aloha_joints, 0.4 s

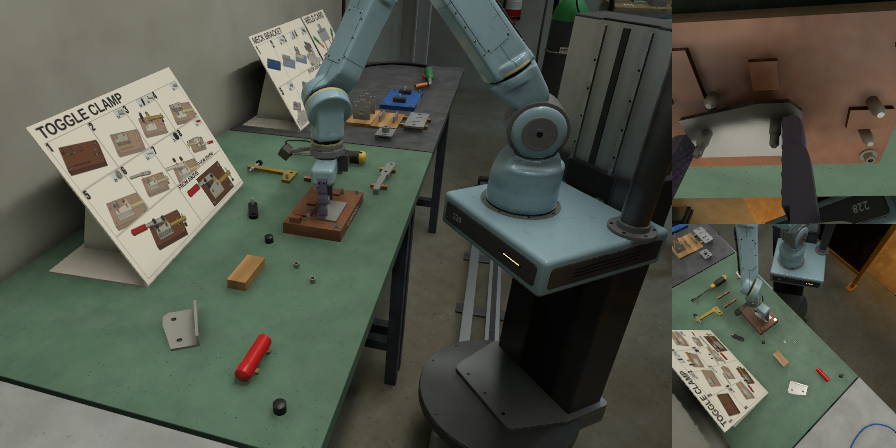R joints 34 33 22 122 -30 34 -156, 463 -122 896, -1 3 -100, -50 -86 -2, 65. Torso joints 523. Base. Camera 823 767 1363, -34 -80 -49, -92 39 1
[0.599, 0.579, 0.378, 2.126, -0.522, 0.598, -2.718, 0.90, 0.523, 0.000, 0.000, 0.000]

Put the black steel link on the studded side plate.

[0.561, 0.529, 0.331, 2.021, -0.474, 0.715, -2.572, 0.65, 0.523, 0.000, 0.000, -0.001]
